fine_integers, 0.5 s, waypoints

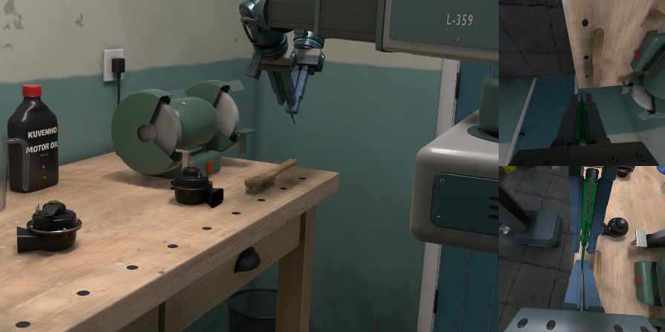R 606 -524 1076, -1 50 -87, 100 0 -1, 2. L 606 -489 1098, 0 -63 -78, 100 0 1, 14. Camera 13 922 1289, 42 -88 -22, -90 -44 4
60595,-52393,107561,-19247,-19264,-5020,243,60597,-48889,109756,18285,18248,-6406,1440

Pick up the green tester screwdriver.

60605,-52399,107612,-19255,-19265,-5011,2443,60618,-48930,109759,18262,18310,-6506,0
